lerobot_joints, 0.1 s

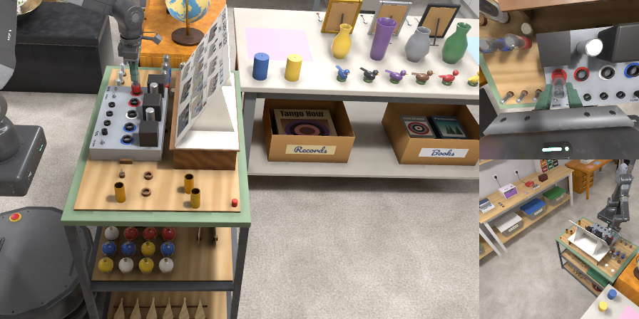R joints -42 34 87 0 59 41, 460 277 141, 0 0 -100, 2 -100 0, 29. Torso joints 429. Base. Camera 713 -1134 1068, 7 73 -68, 100 -3 7
{"j1.pos": -42.3, "j2.pos": 34.2, "j3.pos": 87.0, "j4.pos": 0.1, "j5.pos": 58.7, "j6.pos": 41.3, "grip.pos": 26, "t1.pos": 429.4, "forward.pos": 0.0, "left.pos": 0.0, "turn_left.pos": 0.0}

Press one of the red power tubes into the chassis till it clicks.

{"j1.pos": -42.5, "j2.pos": 34.4, "j3.pos": 87.6, "j4.pos": 0.1, "j5.pos": 57.9, "j6.pos": 41.5, "grip.pos": 14, "t1.pos": 427.9, "forward.pos": 0.0, "left.pos": 0.0, "turn_left.pos": 0.0}
